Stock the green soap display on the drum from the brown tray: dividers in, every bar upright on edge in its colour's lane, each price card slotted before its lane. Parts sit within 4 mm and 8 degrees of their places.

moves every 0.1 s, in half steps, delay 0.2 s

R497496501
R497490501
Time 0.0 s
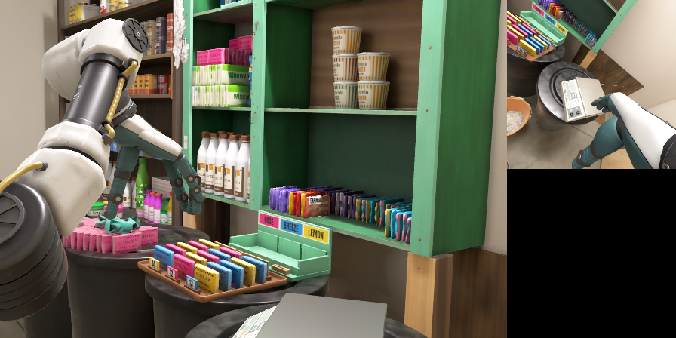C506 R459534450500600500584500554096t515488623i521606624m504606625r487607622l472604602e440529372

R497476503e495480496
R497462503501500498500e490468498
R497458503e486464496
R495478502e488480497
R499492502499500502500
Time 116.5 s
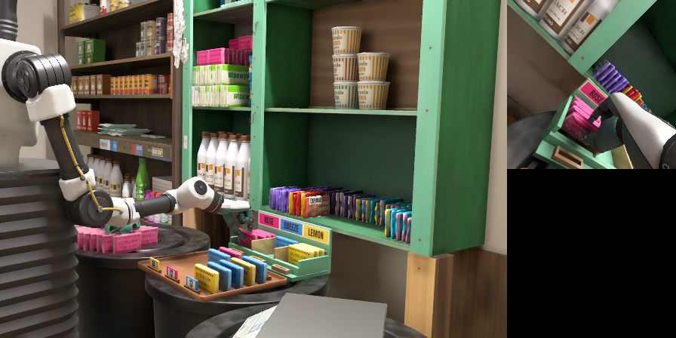C506 R493592666541590514574458552006t515532624i516561625m507545563r490543556l478541551e394561596

R498496499500500500500
R496490498
R496484498
R497478501m500499502r500499501l500499501
R499470502t500498500i500503500m500498503r500498504l500500503
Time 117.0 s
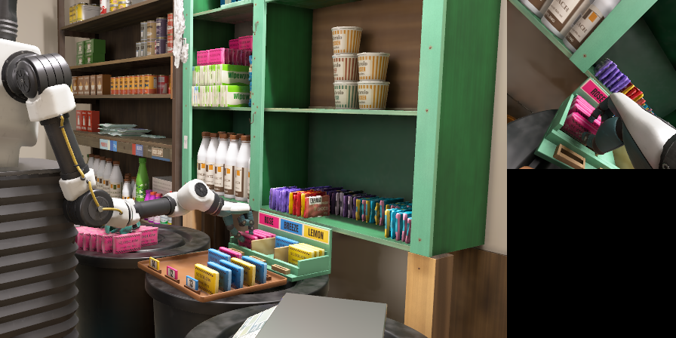C506 R493592666541590514574458552011t515529624i516564625m507545563r490543556l478541551e394561596

R496462498m500499503l500499503
R492458490t500498500m499499507r500499507l501497504
R484470473499498502500r500499505l501498504
R479486455499498506500m500500506r500499504
R471496429500498509500i499500500m500500502r500500502
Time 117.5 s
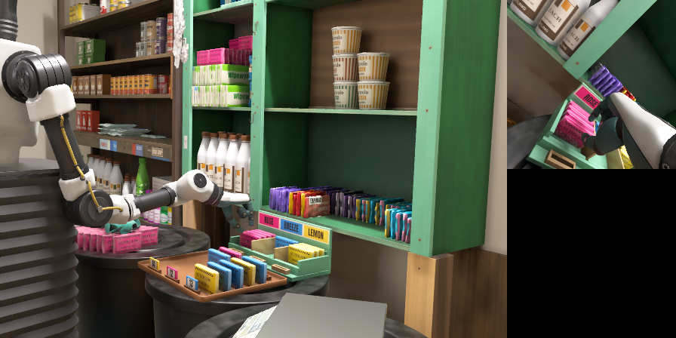C506 R492585664541590514574459553013t515527624i516567625m506543570r490541563l478539556e393561594

R465502409499498511500m500500502r500500502l501500502
R460504396499496513500m500500502r500500502
R459502393500496515500
R455502391500496515500m500501501
R457504397500496513500
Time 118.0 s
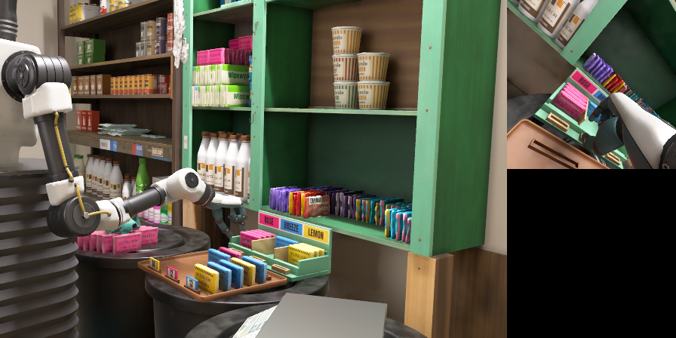C506 R483586641531594515577466555013t515527624i515567625m507543574r490540566l479539559e392562567

R462510410499496513500
R471512429499498511500
R482514454499498506500
R489514475
hold
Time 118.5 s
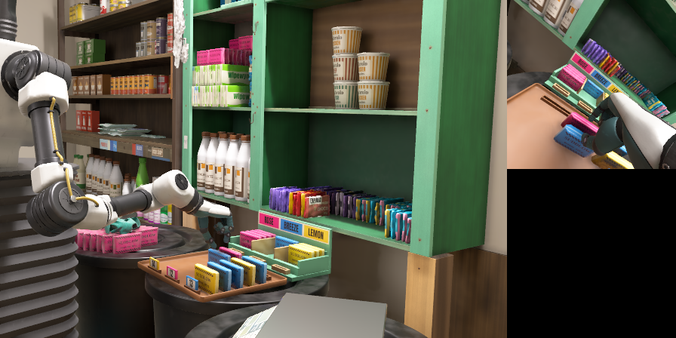C506 R474589621521596515578474557014t515527624i515567625m506544574r490540566l479539559e394550537

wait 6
R499498502
hold
hold
hold
R499502502
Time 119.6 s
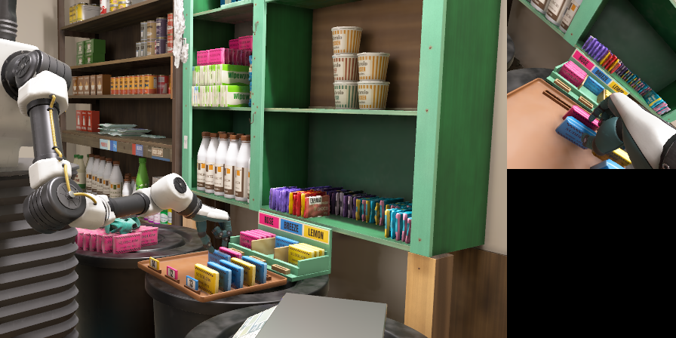C506 R474590620521597515578474557014t515527624i515567625m506544574r490540566l479539559e394549536

R499510502
R499518502
R499522502t500504500i500496500
R499520502499500502500
R499514502t500504500i500495500
Rt500504500i501495500
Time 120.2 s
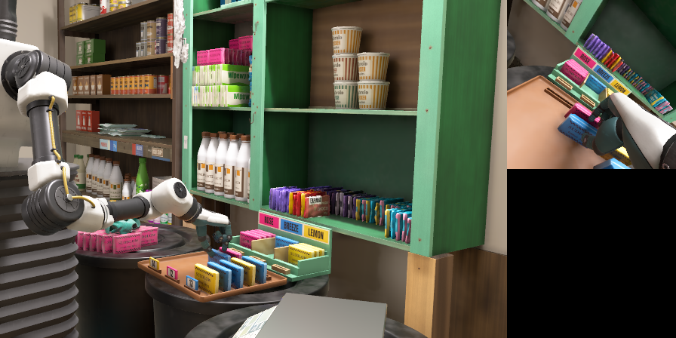C506 R474594620521597515578474557011t515529624i515565625m506544574r490540566l479539559e392551539

Ri501495500
Rt500500499i500498500
Rt501505498i501494498m500500499r500500499
Rt501511497i502489496m500500497r500500497l500501498
Rt501514496i502487495l501500497
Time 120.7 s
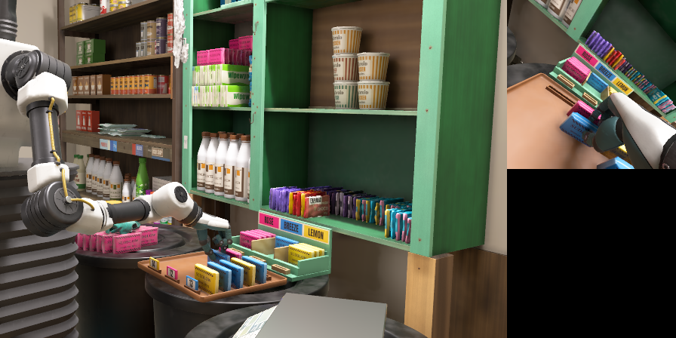C506 R474596620520597515578475557007t515531624i515562626m506544574r490540566l479539559e392552539

R497484501m500500497r500500497l501500497
R497466501t501514496m500500497r500500497l501501498
R499436502m500500497r500500497l500500498
R501414503m500500497r500500497l500500498
R511414509501500498500
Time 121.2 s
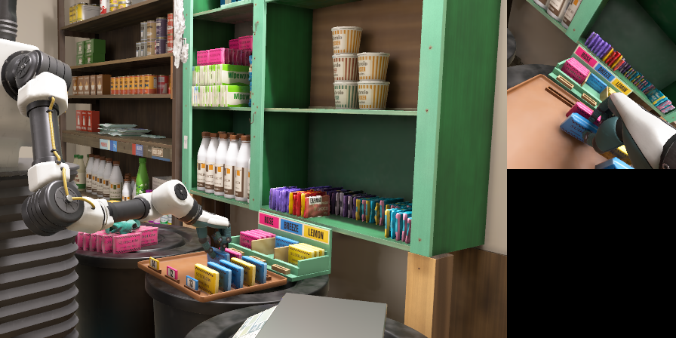C506 R474592620520597515578475557005t515532624i516560625m507544570r490540562l479540555e395549536

R524434520503500497500m500500497r500501497l500501498
R547462537504500495500
R567484551505502494500t502514496m500500497r500501498l500501498
R583498563507502490500
R592500569508500488500m500501498r500501499l500501499
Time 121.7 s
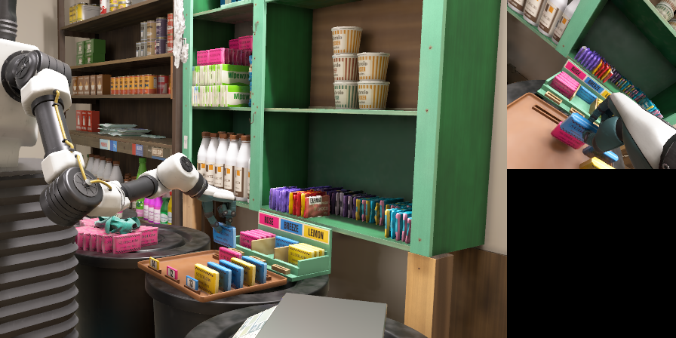C506 R481577625522596517578472557005t515532624i516560625m507544566r490541558l479540552e405548541

R595500570508500488500
R594498569508500488500
R583502563507502490500m500500499r499501499
R571504552505502489500
R549506538
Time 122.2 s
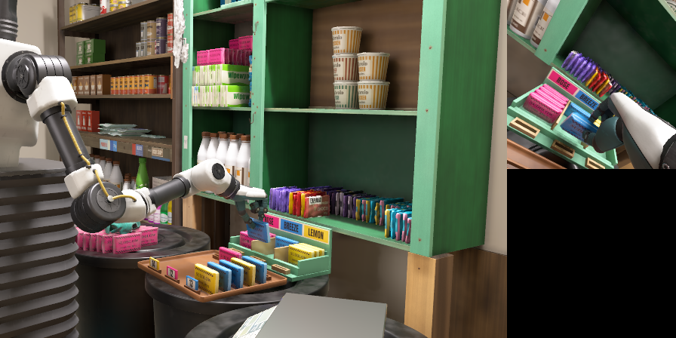C506 R505577642530592523575462554006t515532624i516560625m507545563r490542557l478541551e412555569

R528506521503500495500
R511504509
hold
hold
hold
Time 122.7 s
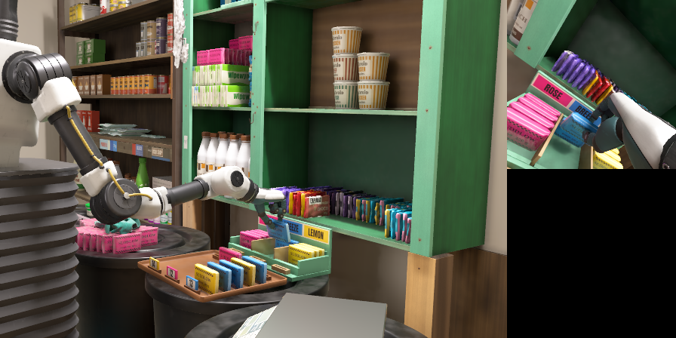C506 R515579649534591525574458553005t515532624i516560625m507545563r490542556l478541551e415554579

hold
hold
R497494497
hold
hold
hold
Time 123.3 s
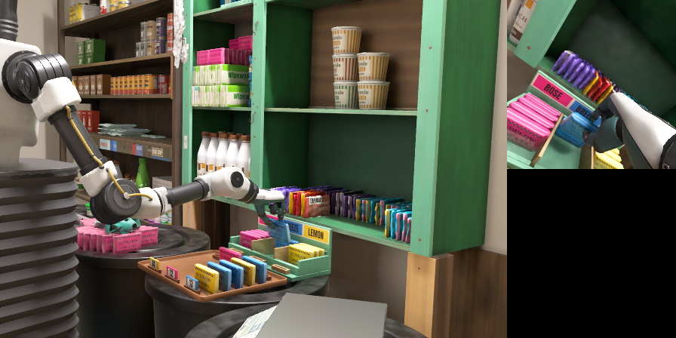C506 R515579649534590525574457553005t515532624i516560625m507545563r490542556l478541551e415554578

R497500501497500501500
R497504501
R499512502497500501500
R501518503
R503528503
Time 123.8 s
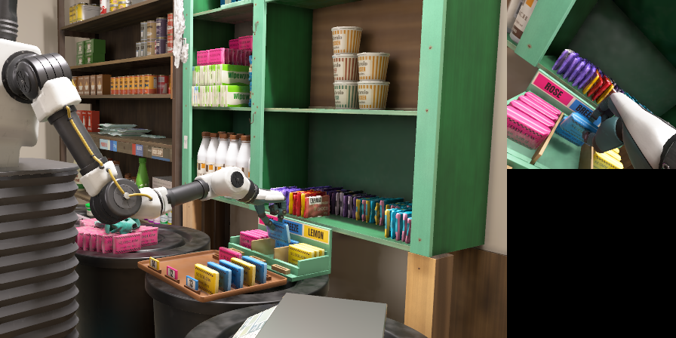C506 R514581649534591524574459553005t515532624i516560625m507545563r490542556l478541551e415554579

R503536503
R503540503
R500538504t501511497i501491498
R501526503t500504499i500497499
R499514502t500499500i500501500
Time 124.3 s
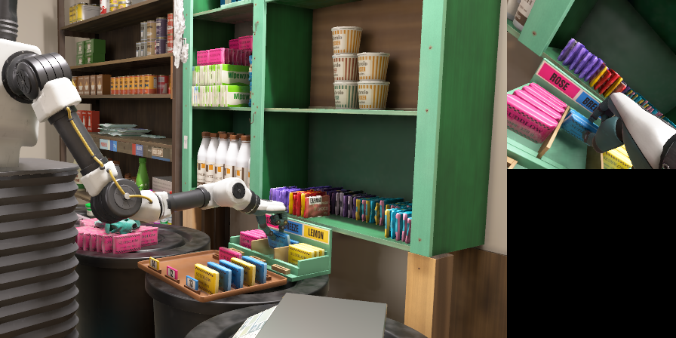C506 R516590650533591523574459553005t515532624i516560625m507545563r490542556l478541551e414554583

Rt500497500i500502500
hold
R498490499
R498484499
R498474499
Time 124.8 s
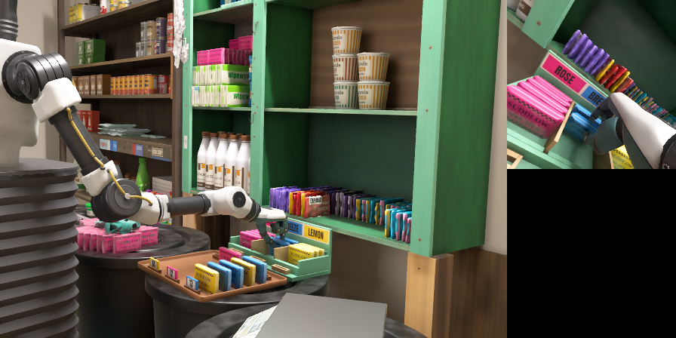C506 R516593650534591523574459553009t515529624i516563625m507545563r490542556l478541551e414554584

R498468499t500498500i500503500m500500502r500499501l500499501
R495462497m500499505r500499502l500500503
R488458492t500498500i500503500m500499504r500498506l500499503
R473470481497500501500m499499507l501499506
R459486470496500505500i500501500m499500504
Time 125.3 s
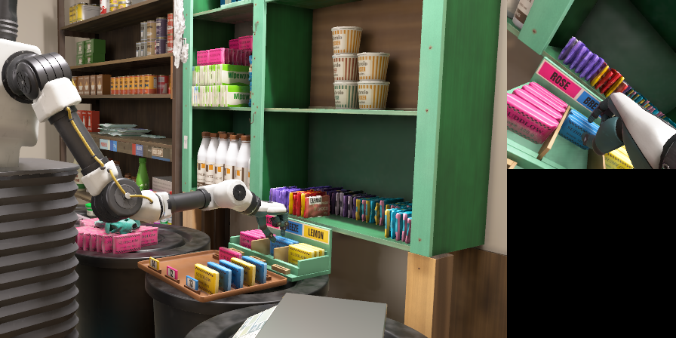C506 R516587650534591523574459553012t515527624i516565625m507544566r490541558l478541553e415554581

R439498456495500506500m500501504r500500502l501499504
R424502445496500509500m500500502r500500502l500500502
R410506437495498511500i499500500m500500502
R407506435492498512500m500500502r500500502
R409508438493498510500m500500502r500500502
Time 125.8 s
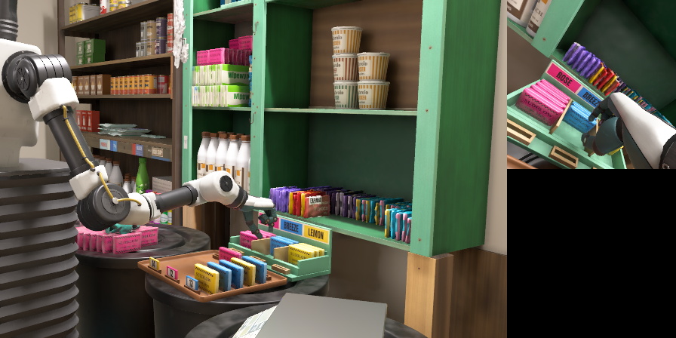C506 R502585640529594520576465554013t515527624i516567625m506544572r490540564l478539559e407556563

R421510446494500508500
R441514460497500507500
R462516474497500507500
R482512487
R493506497
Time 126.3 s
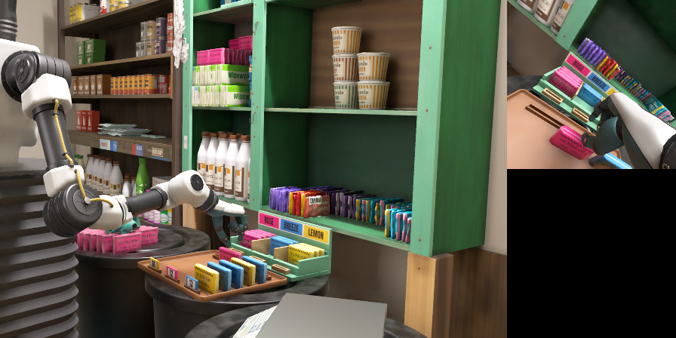C506 R483588626522596516578473557013t515527624i515567625m506543574r490540566l478540559e398553545

hold
hold
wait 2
R500500500
R500506500
R499516502
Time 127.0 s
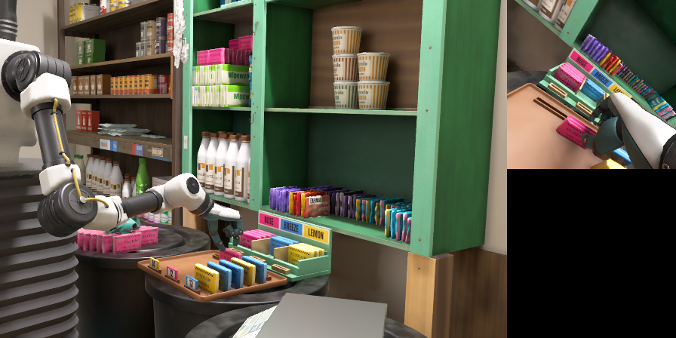C506 R481590625521597515578474557013t515527624i515567625m506543574r490540566l478540559e398553545

R499522502t500504500i501495500
R499520502
R498512499t500504500i500495500
R498504499t500504500i500501500
hold
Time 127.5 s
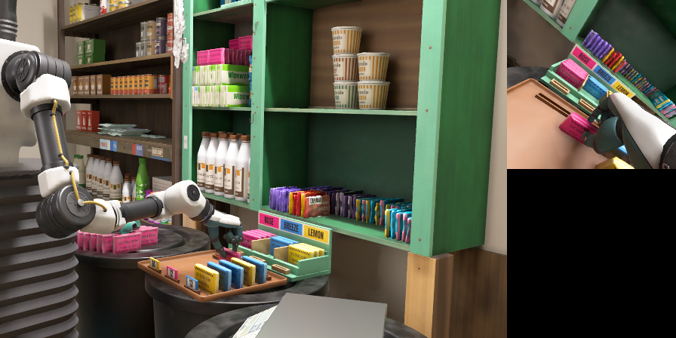C506 R482595625521597515578474557008t515530624i516563626m506544574r490540566l478540559e396555547

Rt500504500i500501500
Rt500504500
Rt499500500i500497500
R499494502t500504499i501491498m500500499r500500499
R498482504t501509497i502486496m500500497r500500497l501500497
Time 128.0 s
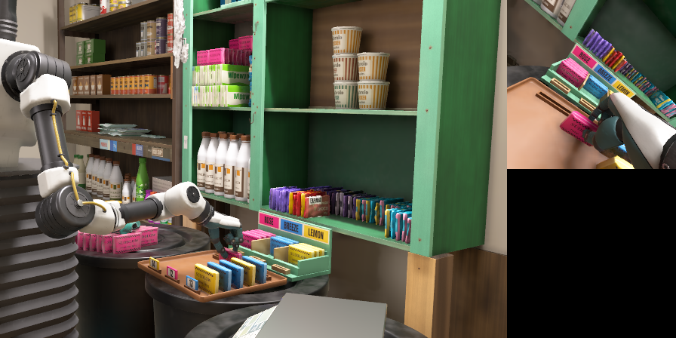C506 R482595625521597515578474557006t515533624i515565626m506544574r490540566l478540559e396555547

R500466509t502514495i502486495
R505436528501498498500m500500497r500500497
R509418548502500496500t502516495i502487496m500500497r500500497l501501498
R515420577m500500497l501501498
R519444597502500496500m500500497r500500497l500500498
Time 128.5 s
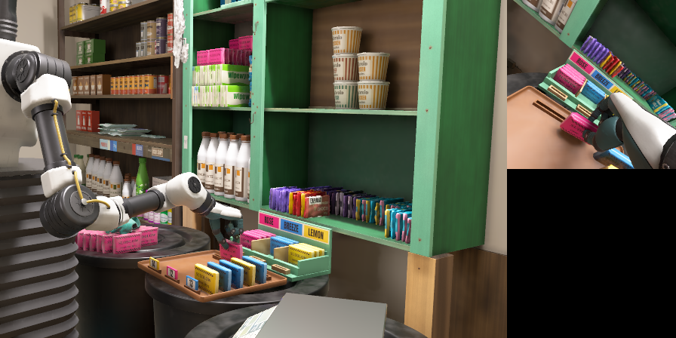C506 R483585630522596516578473557004t515534624i516562625m506544570r490540562l479540556e399555550

R523466612502500496500m500500497r500501497l500500498
R522484614502500496500
R519494601502500496500m500500497r500501498l500501498
R514500584503500497500
R507504552
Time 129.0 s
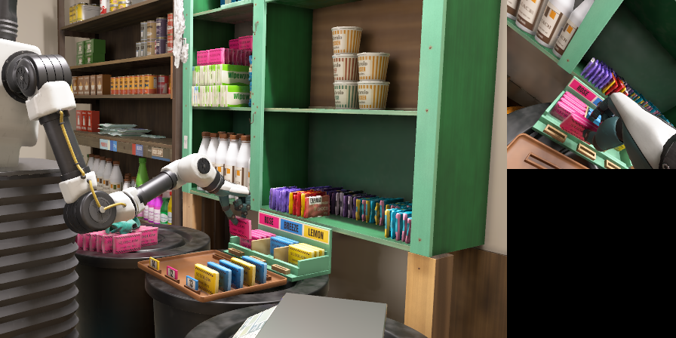C506 R489578656524596517577471556004t515534624i516562625m507544566r490541558l478541553e400561585

R504504530m500501498r500501498l500501499
hold
hold
R498496499501500498500r500502499
hold
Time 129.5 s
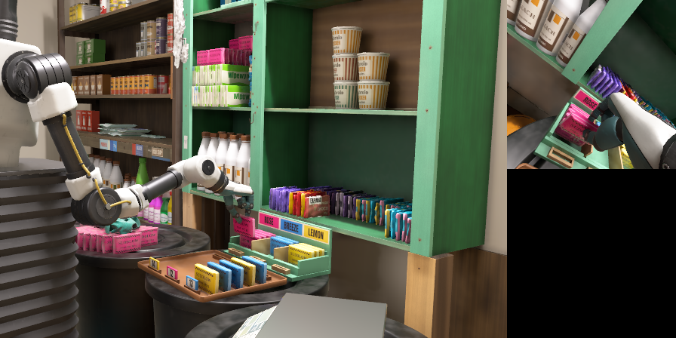C506 R490579664524595518577470556004t515534624i516562625m507545563r490542556l478542551e400560593

hold
R496498498500504500500
R495502497498508499500
R496508498
R499512502
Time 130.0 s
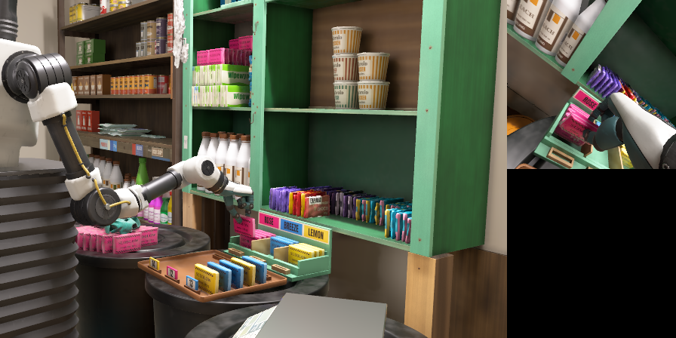C506 R490580664525595517578469554004t515534624i516562625m507545563r490543555l478542551e399560593

R502520501
R502528501
R499532502
R497532501t502511497i501490497
R497526501t500504499i500496499
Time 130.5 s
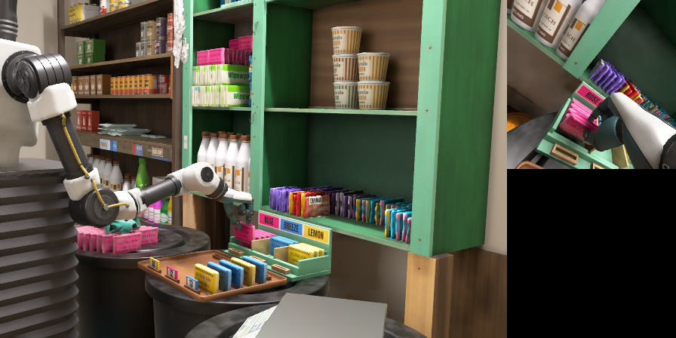C506 R491586664526595517579469553004t515534624i516562625m507545563r490543555l478542551e398560593

R498518499t500499500i500501500
Rt500497500i500503500
R498498499t500496500i500504500
R498496499
R498490499t500497500m500500501
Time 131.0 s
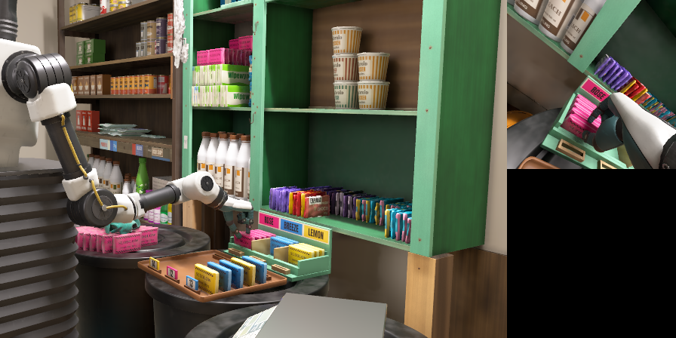C506 R491591664526595517579469553009t515531624i516565625m507545563r490543555l478542551e397560593

R496474498i500499500m500499503r500498502l500499502
R494462495t500498500i499500500m500499506r500499504l500499503
R491462487499500497500t500498500m500500506r500498507l501498505
R488472474497502497500m500500503l500500503
R481486451491502496500m500500502r500500504l501498503
